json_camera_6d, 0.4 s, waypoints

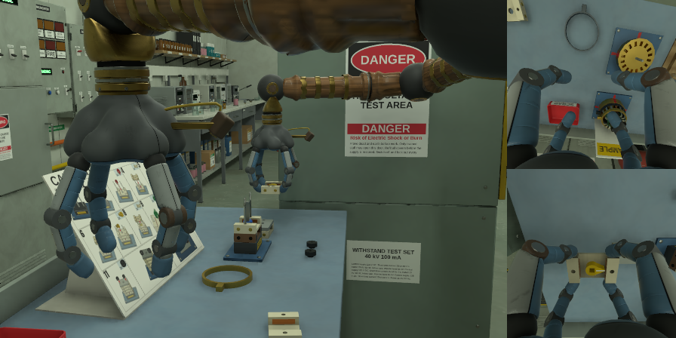R 58 46 1582, 2 99 16, -83 11 -55, 75, tips 0 -47 179, 47 0 178, -2 48 178, -49 1 178. L -142 94 624, 2 99 17, 68 11 -72, 99, tips 0 59 179, 60 0 179, 0 -59 179, -59 0 179. Camera 1274, -2 -99 -17
{"right": {"position": [0.058, 0.046, 1.582], "rotation": [0.558, 0.124, -0.821, -0.830, 0.109, -0.547], "gripper": 0.075, "thumb": [0.000, -0.047, 0.179], "index": [0.047, 0.000, 0.178], "middle": [-0.002, 0.048, 0.178], "ring": [-0.049, 0.001, 0.178]}, "left": {"position": [-0.142, 0.094, 0.624], "rotation": [0.731, -0.128, 0.670, 0.682, 0.110, -0.723], "gripper": 0.099, "thumb": [0.000, 0.059, 0.179], "index": [0.060, 0.000, 0.179], "middle": [0.000, -0.059, 0.179], "ring": [-0.059, 0.000, 0.179]}}

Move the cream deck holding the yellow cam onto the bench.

{"right": {"position": [0.064, 0.127, 1.613], "rotation": [0.556, 0.132, -0.821, -0.831, 0.112, -0.545], "gripper": 0.060, "thumb": [0.000, -0.037, 0.175], "index": [0.034, 0.004, 0.174], "middle": [0.003, 0.035, 0.174], "ring": [-0.034, -0.005, 0.173]}, "left": {"position": [-0.142, 0.094, 0.624], "rotation": [0.731, -0.128, 0.670, 0.682, 0.110, -0.723], "gripper": 0.099, "thumb": [0.000, 0.059, 0.179], "index": [0.060, 0.000, 0.179], "middle": [0.000, -0.060, 0.179], "ring": [-0.060, 0.000, 0.179]}}
